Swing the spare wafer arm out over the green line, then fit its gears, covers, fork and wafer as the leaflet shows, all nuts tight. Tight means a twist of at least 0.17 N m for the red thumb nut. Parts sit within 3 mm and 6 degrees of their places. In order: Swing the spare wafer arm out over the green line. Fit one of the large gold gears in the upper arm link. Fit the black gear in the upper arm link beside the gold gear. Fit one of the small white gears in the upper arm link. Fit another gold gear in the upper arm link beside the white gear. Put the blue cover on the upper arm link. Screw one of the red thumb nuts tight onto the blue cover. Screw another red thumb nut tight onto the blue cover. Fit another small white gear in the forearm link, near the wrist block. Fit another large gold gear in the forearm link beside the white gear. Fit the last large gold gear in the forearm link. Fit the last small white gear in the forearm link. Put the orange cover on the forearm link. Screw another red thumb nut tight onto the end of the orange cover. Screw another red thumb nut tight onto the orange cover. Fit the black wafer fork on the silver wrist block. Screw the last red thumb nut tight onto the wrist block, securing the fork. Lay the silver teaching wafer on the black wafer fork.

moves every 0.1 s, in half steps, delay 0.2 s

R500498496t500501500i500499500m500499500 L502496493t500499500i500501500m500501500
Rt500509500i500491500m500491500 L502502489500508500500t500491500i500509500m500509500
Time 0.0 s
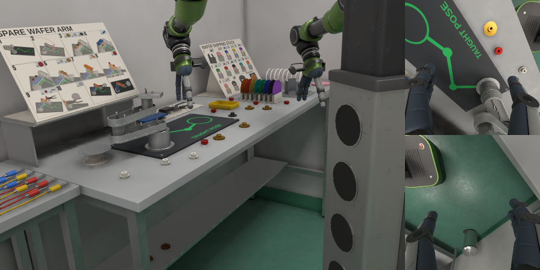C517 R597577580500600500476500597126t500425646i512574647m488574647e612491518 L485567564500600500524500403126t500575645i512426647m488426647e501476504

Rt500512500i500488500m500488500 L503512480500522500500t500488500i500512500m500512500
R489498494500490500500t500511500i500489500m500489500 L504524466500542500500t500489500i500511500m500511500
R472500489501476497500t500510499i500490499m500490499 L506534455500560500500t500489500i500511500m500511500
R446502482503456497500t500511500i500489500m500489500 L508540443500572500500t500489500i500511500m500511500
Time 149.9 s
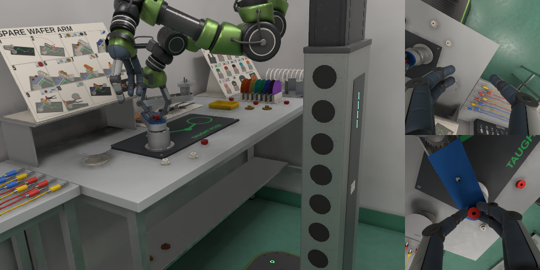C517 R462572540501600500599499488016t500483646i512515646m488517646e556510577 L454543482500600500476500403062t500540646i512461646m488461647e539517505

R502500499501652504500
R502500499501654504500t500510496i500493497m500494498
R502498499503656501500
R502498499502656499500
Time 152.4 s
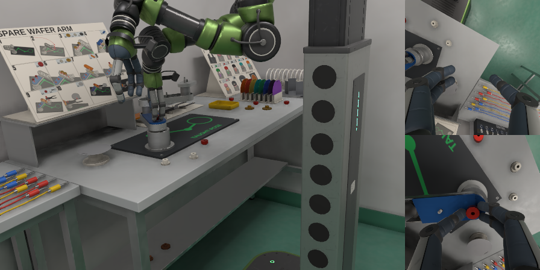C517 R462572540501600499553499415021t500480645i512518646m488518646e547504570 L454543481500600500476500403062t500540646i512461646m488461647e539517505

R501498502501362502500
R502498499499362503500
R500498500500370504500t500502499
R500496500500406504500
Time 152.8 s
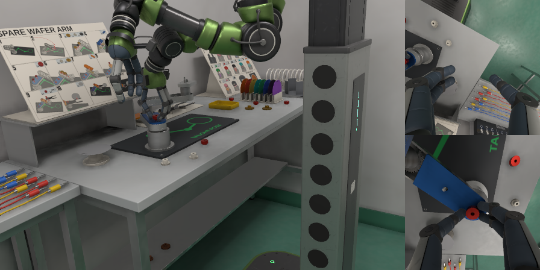C517 R462572540502600500597499475021t500480645i512518646m488518646e556510577 L454543481500600500476500403062t500540646i512461646m488461647e539517505

R500496500500446504500
Rt500502499
hold
hold
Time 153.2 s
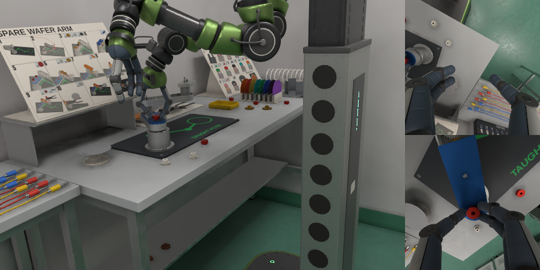C517 R462572540500600501597500524020t500481645i512518646m488518646e558512580 L454543481500600500476500403062t500540646i512461646m488461647e539517505

hold
Rt500499501i500498501m500498501
Rt500498501i500497501m500497501
Ri500496501
Ri500498500m500501500
Rt500504499i500497499m500497499
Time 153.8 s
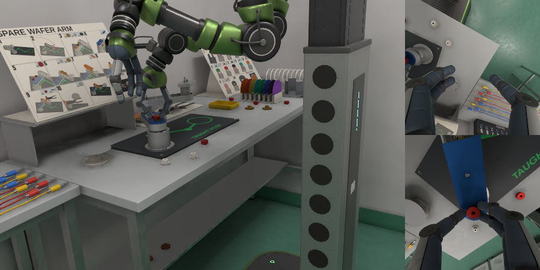C517 R462572540500600500597500526020t500480645i512516647m488517647e558512580 L454543481500600500476500403062t500540646i512461646m488461647e539517505

Rt500508498i500495498m500494498
R501498502500506500500
R501500502500542500500t500507498i500494498m500494498
R501500504500582500500i500493498
R501500504500616500500
R501498504500632500500i500494498m500494498
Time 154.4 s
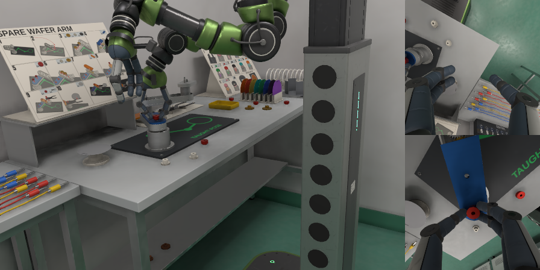C517 R462572540500600500599500515017t500482645i512516647m488516646e557511579 L454543481500600500476500403062t500540646i512461646m488461647e539517505

R501498504501638502500
R501498504503640501500
R502498506503642501500t500508497i500493498m500493498
R502498506503642501500t500509496i500493497m500492497
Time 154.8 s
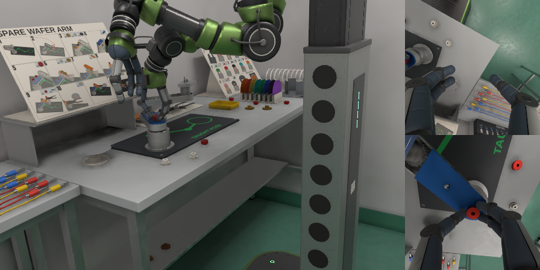C517 R462572540501600499585499448016t500482645i512515647m488516646e551507572 L454543481500600500476500403062t500540646i512461646m488461647e539517505

R502498506503642501500t500510497i500492497m500491497
R504498505503640501500t500509497
R504496505504640499500i500491497
R504496505504632499500t500508497
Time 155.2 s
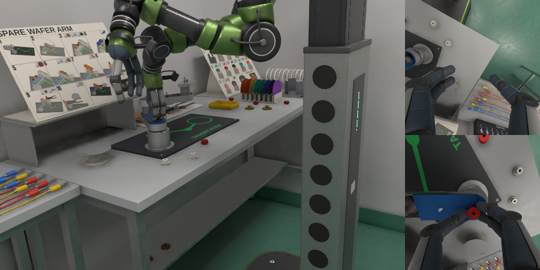C517 R462572540500600499525499403016t500483644i512516647m488516646e538498565 L454543481500600500476500403062t500540646i512461646m488461647e539517505

R505496507501598497500
hold
hold
R504498505500508500500
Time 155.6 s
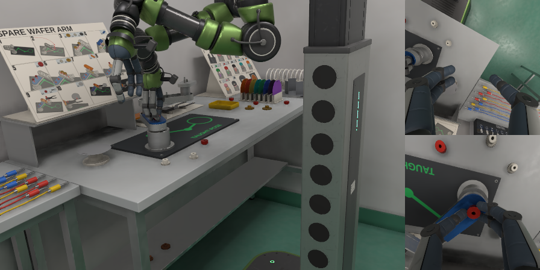C517 R463572541500600500461500408016t500483644i512516647m488516646e528488562 L454543481500600500476500403062t500540646i512461646m488461647e539517505

hold
hold
Rt500507498i500489496
Rt500505498i500491497m500492497
